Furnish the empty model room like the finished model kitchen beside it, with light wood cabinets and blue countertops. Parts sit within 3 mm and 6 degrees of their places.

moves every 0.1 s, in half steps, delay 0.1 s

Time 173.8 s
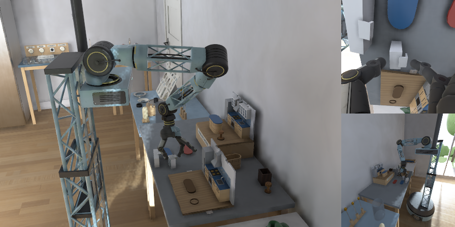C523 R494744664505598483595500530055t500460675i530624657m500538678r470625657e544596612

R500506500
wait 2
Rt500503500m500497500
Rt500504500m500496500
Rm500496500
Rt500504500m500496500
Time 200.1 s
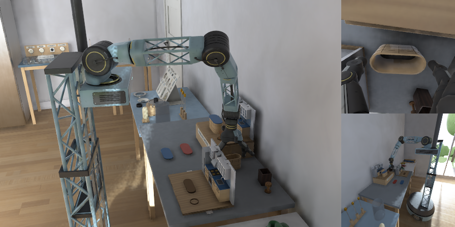C523 R574745653500600501597500526143t500415676i530624657m500582678r470622659e543579596

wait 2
Rt500502500m500497501r500502498
Rt500506500m500494501
Rm500494500
Rr500503497
Rm500496500
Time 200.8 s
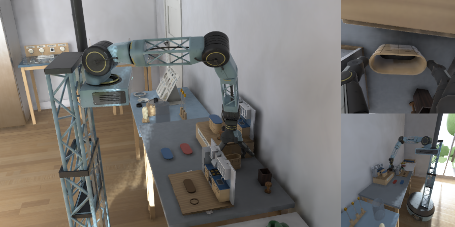C523 R574745653500600501597500526134t500420676i530624657m500577679r470621660e543579596

Rt500501500m500495500
Rt500502500m500495500
Rt500503500m500495500
Rt500504500m500499500
Rt500502500i500499501m500496501
Rt500505501i500495504m500489501r500501499
Rt500509502i500493506m500482502r500496503
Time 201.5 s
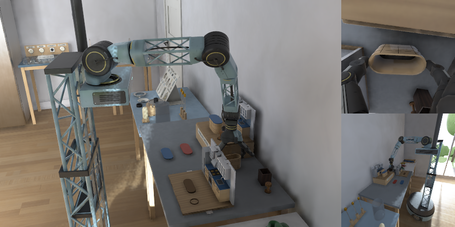C523 R574745653500600501597500526125t500423676i530624657m500572678r470621661e543579596

Ri500492506r500493506
R500498500t500512501i500492506m500483501r500493505
R500494500i500492506r500495504
R500486500i500492505r500496503
R500478500i500492505m500483501r500494504
